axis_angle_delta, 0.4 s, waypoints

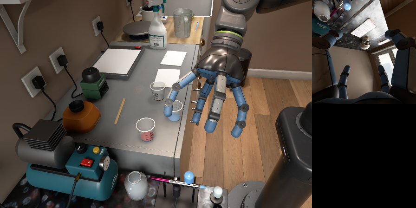R 432 301 252, 19 67 -71, -19 74 64, 128, tips 0 -73 147, 71 0 147, 0 71 147, -71 0 147. Camera 434 614 567, 22 -72 -66, -97 -23 -7

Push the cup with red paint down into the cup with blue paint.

position: 6.1 -4.0 -2.1; rotation: -0.35 -0.77 0.53 47.2; gripper: 13.1; thumb: 0.0 -0.1 -0.1; index: 0.2 0.0 -0.1; middle: 0.0 0.2 -0.1; ring: -0.2 0.0 -0.1
